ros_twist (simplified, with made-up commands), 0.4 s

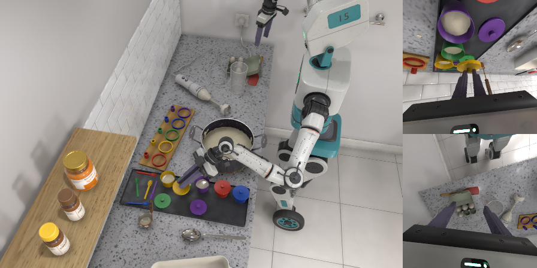R 372 -215 1194, 7 -2 -100, 32 95 0, 85. L 531 647 1024, 59 50 -63, -63 78 2, 15. Base. Camera 211 1375 2320, 19 -60 -77, -96 -29 -1

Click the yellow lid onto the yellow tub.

right_twist: {linear: {x: 0.000, y: 0.000, z: 0.000}, angular: {x: 0.00, y: 0.00, z: 0.00}}
right_gripper: {position: 0.085}
left_twist: {linear: {x: 0.162, y: -0.098, z: 0.034}, angular: {x: -0.02, y: 0.00, z: -0.47}}
left_gripper: {position: 0.000}
cmd_vel: {linear: {x: 0.000, y: 0.000}, angular: {z: 0.000}}
